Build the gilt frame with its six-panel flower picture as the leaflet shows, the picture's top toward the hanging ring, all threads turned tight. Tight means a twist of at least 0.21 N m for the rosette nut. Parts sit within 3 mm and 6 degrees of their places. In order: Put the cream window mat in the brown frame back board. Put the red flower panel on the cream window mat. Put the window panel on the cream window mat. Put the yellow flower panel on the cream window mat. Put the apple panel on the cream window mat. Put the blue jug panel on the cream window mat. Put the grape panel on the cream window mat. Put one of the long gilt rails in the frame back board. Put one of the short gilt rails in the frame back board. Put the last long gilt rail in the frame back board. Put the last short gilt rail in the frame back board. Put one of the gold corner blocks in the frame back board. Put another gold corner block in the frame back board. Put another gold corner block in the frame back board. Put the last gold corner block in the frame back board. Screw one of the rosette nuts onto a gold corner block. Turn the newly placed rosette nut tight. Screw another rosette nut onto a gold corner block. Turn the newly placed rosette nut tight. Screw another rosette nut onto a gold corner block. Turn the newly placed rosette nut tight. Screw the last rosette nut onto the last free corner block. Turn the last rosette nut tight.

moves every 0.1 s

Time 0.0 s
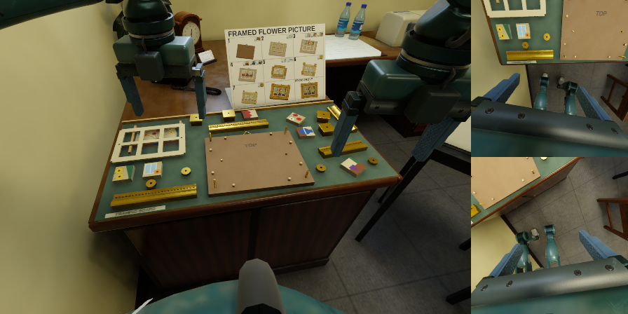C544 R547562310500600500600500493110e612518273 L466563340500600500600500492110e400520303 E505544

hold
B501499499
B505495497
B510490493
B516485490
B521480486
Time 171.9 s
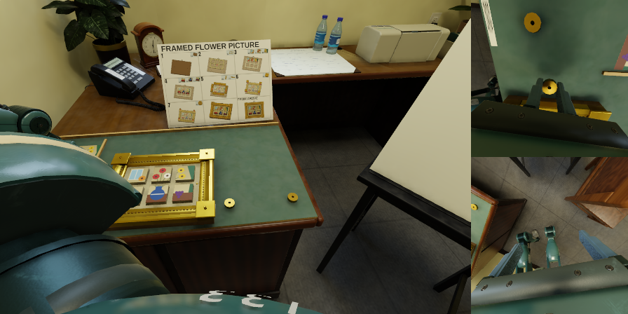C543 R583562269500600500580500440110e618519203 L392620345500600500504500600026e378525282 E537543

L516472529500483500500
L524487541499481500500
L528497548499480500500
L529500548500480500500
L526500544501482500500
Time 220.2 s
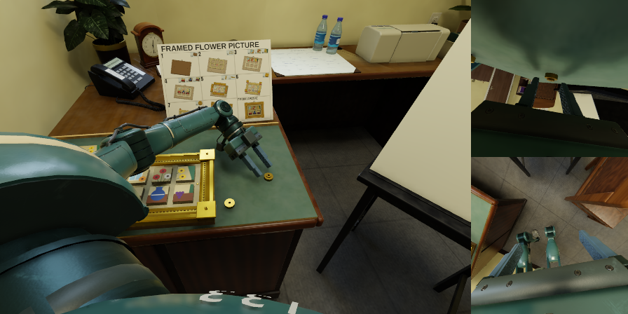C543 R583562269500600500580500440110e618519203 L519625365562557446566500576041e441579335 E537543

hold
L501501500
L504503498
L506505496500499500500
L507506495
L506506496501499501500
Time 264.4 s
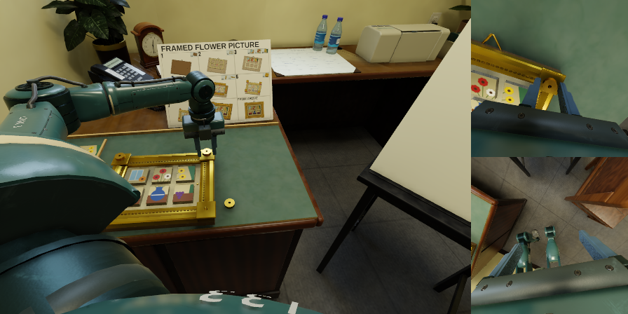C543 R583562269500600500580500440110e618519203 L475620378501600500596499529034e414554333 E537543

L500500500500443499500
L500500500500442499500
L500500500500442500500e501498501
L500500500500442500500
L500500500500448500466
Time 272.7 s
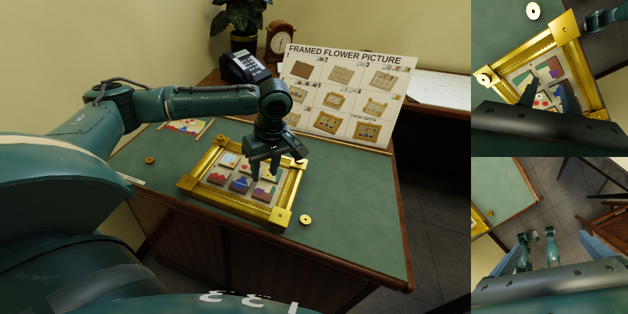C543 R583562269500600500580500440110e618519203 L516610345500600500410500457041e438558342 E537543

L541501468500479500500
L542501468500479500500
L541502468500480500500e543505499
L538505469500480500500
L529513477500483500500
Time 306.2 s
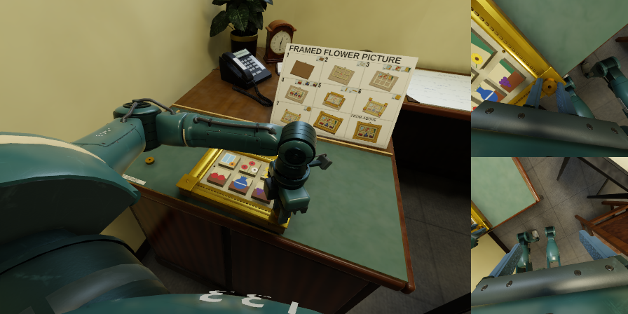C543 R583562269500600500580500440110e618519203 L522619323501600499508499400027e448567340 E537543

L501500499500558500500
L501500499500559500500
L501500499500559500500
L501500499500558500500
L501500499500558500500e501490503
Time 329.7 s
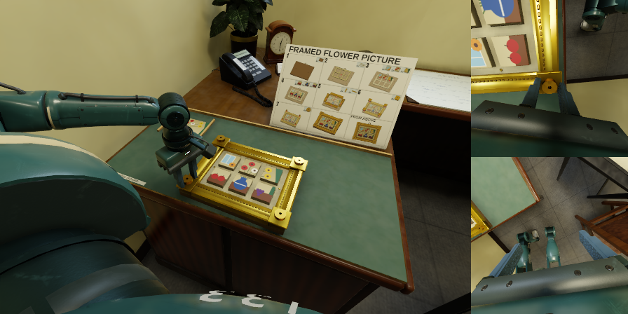C543 R583563269500600500580500440110e618519203 L464620350501600499442500419034e396547320 E537543

L500500500500442500500
L500500501500443500500
L500500500500443500500
L500500500500442500500
L500500500500442500500
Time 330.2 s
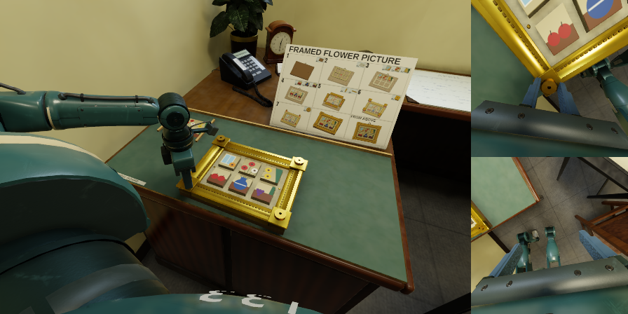C543 R583563269500600500580500440110e618519203 L464620350501600499540499408034e396547320 E537543

L500500500500442500500
L500500500500443500500
L500500500500443500500
L500500500500442500500
L500500500500442500500
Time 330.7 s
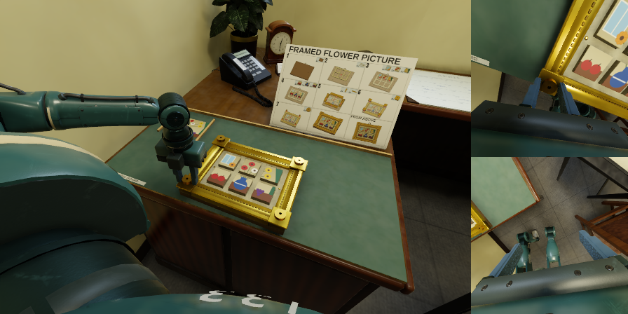C543 R583563269500600500580500440110e618519203 L464620350501600499599499487034e396548320 E537543

L500500500500442500500
L500500500501443500500
L500500500501443500500
L500500500500442500500
L500500500500442500500
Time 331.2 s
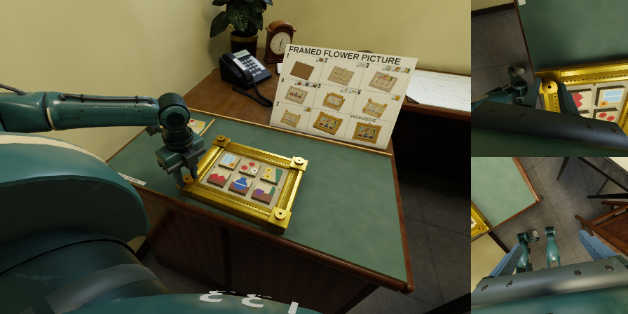C543 R583563269500600500580500440110e618519203 L464620350501600500562500578034e396548320 E537543

L500500500500447500466
L500500500500473500500
L500500500500504500500
L500500500500532500500
L500500500500549500500
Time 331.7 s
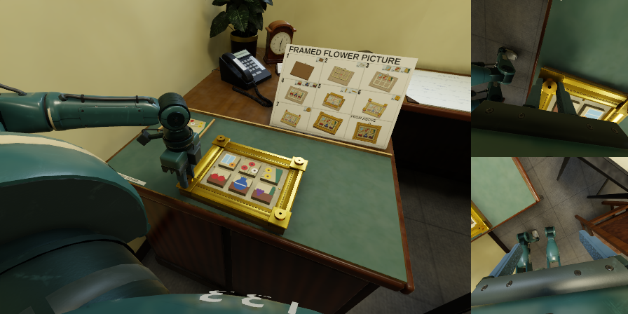C543 R583563269500600500580500440110e618519203 L464620350501600499540500592026e396548320 E537543

L500500500500556500500
L500500500500558500500
L500500500500558500500
L500500500500557500500
L500500500499557500500
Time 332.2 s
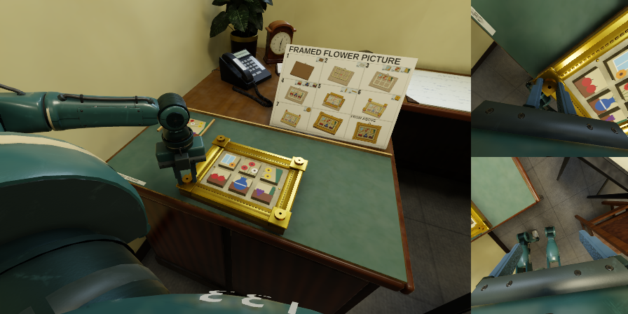C543 R583563269500600500580500440110e618519203 L464620350501600500599499514026e396548320 E537543

L500500500499558500500
L500500500500558500500
L500499500500558500500
L500499500500558500500
L501499500500558500500
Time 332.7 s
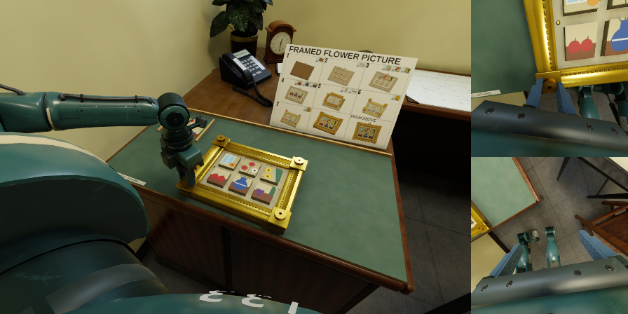C543 R583563269500600500580500440110e618519203 L464620350501600499563499422026e396548320 E537543

L501499500500558500500
L501499500500558500500
L501499500500558500500
L501499500500557500500e500496502
L501499500500557500500
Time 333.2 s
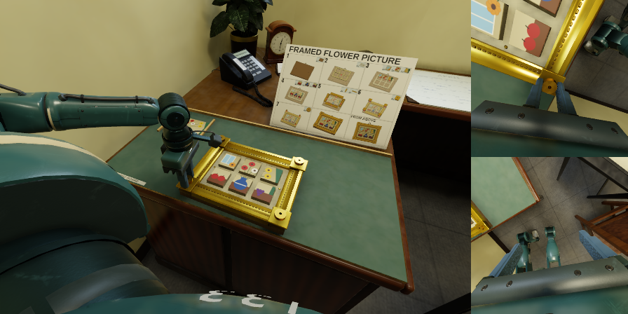C543 R583563269500600500580500440110e618519203 L464620350501600499466500406026e396548320 E537543

L501499500500558500500
L501499500500558500500
L501499499500558500500
L500499499500558500500
L500499499499558500500
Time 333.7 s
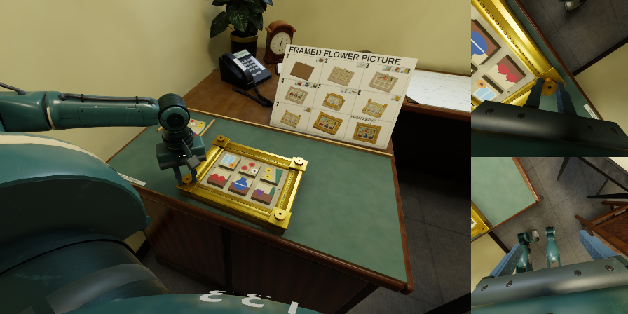C543 R583563269500600500580500440110e618519203 L464621350501600500402501481026e396547320 E537543

L500499499499558500500
L500499499500558500500
L500499500500558500500
L500499500500554500500
L500499500500534501500
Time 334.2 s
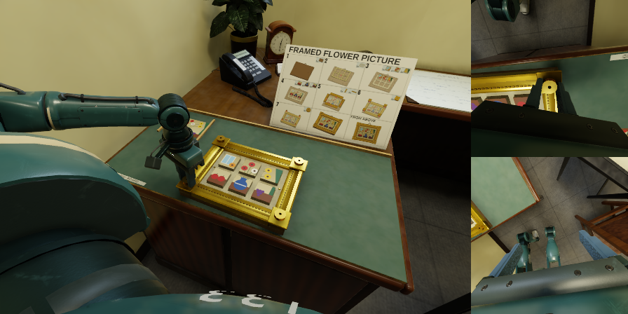C543 R583563269500600500580500440110e618519203 L464621350502600500432501573026e396547320 E537543

L500499500500514500500
hold
L500499500500500500500
hold
L500499499500498500510
L500499499500492500508
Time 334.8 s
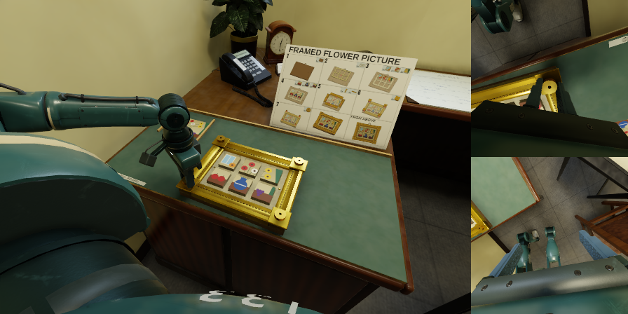C543 R583563269500600500580500440110e618519203 L464621350501600500441501581029e396547320 E537543

L500500499500483500500
L500501500500466500500
L500501500500451500500
L500500500500444500500
L500500500500443500500
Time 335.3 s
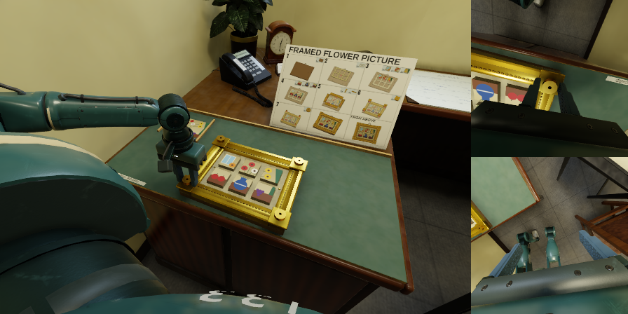C543 R583563269500600500580500440110e618519203 L464620350501600500404501529034e396547320 E537543

L500500500500443500500
L500500500500442500500
L500500500500442500500
L500500500500442500500
L500500500500442500500
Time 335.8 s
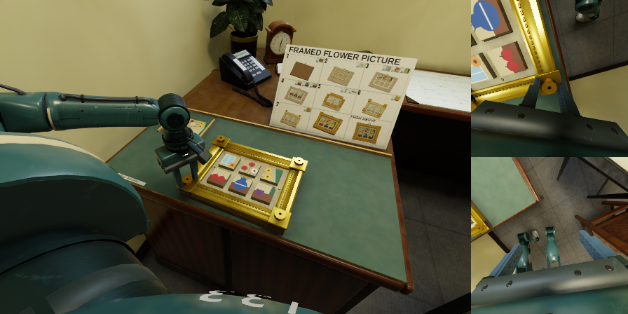C543 R583563269500600500580500440110e618519203 L464620350501600500426501432034e396548320 E537543

L500500500500443500500
L500500500500443500500
L500500500500442500500
L500500500500442500500
L500500500500443500500
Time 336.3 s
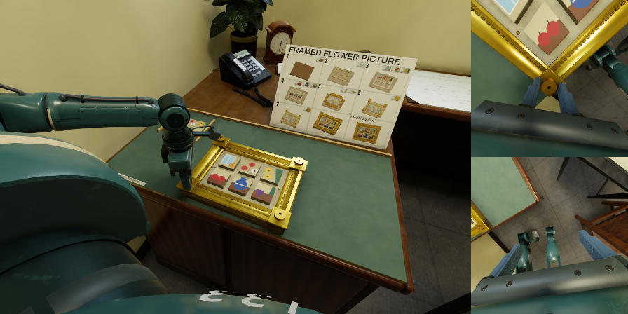C543 R583563269500600500580500440110e618519203 L464620350501600499520499402034e396548320 E537543

L500500500500443500500
L500500500500442500500
L500500500500442500500
L500500500500442500500
L500500500500443500500
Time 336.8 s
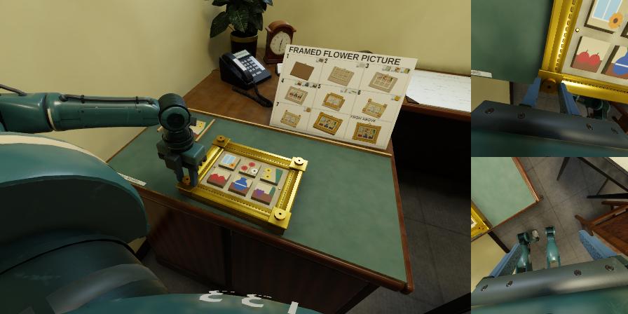C543 R583563269500600500580500440110e618519203 L464621350501600499594499467034e396548320 E537543

L500500500500443500500
L500500500500442500500
L500500500501442500500
L500500500501442500500
L500500500500443500500
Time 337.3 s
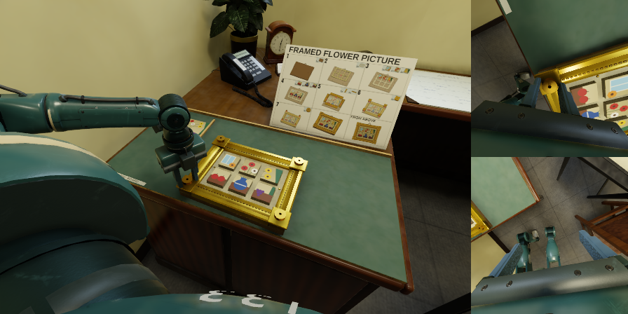C543 R583563269500600500580500440110e618519203 L464621350501600500577499564034e396548320 E537543

L500500500500443500500
L500500500500447500466
L500500500500473500500
L500500500500504500500
L500500499500532500500
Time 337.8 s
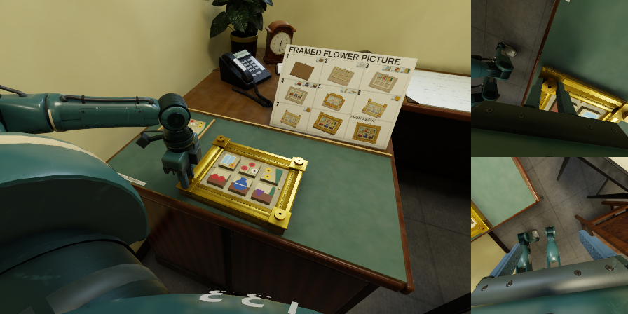C543 R583563269500600500580500440110e618519203 L464621350501600499527500596026e396549320 E537543

L500500499500548500500
L500500500500556500500
L500500500500558500500
L500500500500558500500
L500500500500557500500e500497502
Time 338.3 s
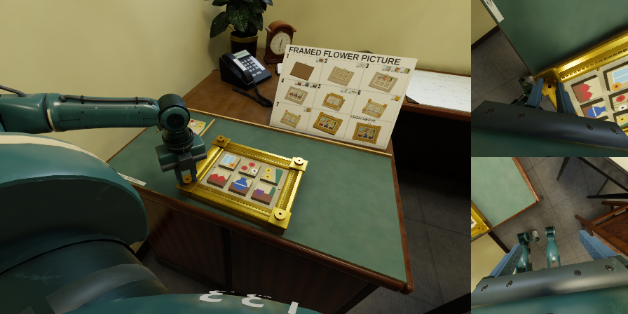C543 R583563269500600500580500440110e618519203 L464621350501600500594499534025e396548320 E537543

L500500500500557500500
L500500500500558500500
L500500500500558501500
L501500500500557501500
L501500500500557501500
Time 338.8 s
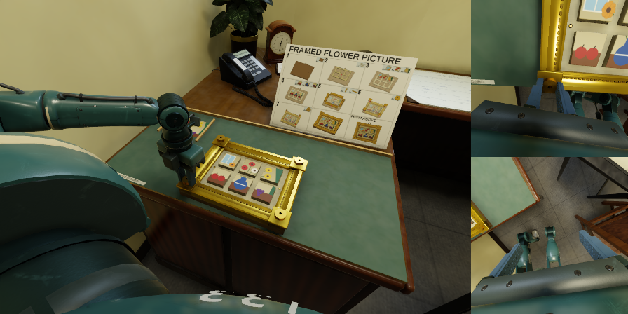C543 R583563269500600500580500440110e618519203 L464620350502600500578499437025e396547320 E537543

L501500500500558501500
L501500500500558500500
L501500500500558500500
L501499500500558500500
L502499499500558500500
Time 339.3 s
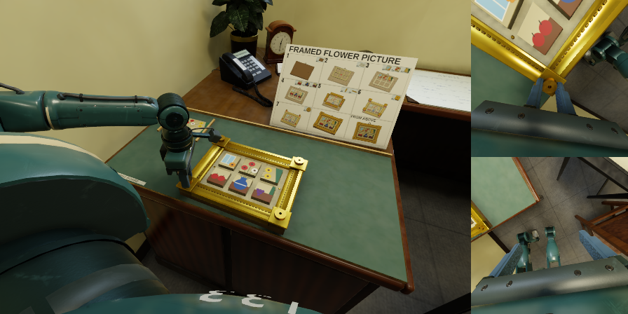C543 R583563269500600500580500440110e618519203 L464620350501600500486500401025e396547320 E537543

L502499499500558501500
L502499499500558501500
L501499499499558500500
L501499499499557500500
L501499498499557500500
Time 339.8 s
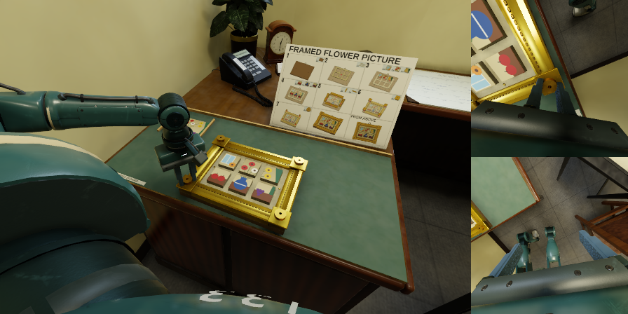C543 R583563269500600500580500440110e618519203 L464620351501600500408501461025e396547320 E537543

L501499498499558500500
L501499498499558500500
L500499498499558501500
L500499498499558501500
L500499499499554501500
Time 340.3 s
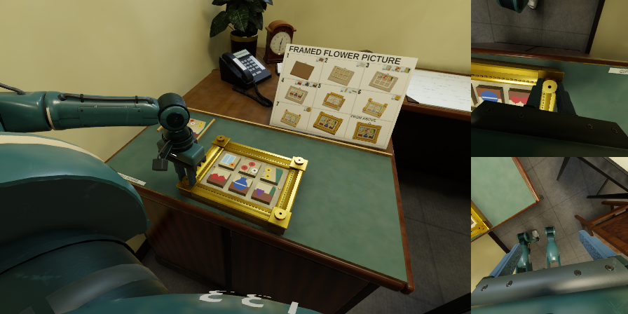C543 R583563269500600500580500440110e618519203 L464620350502600500419501559025e396547320 E537543

L500499499500534501500
L500499499500514500500
hold
hold
L499500499500492500510
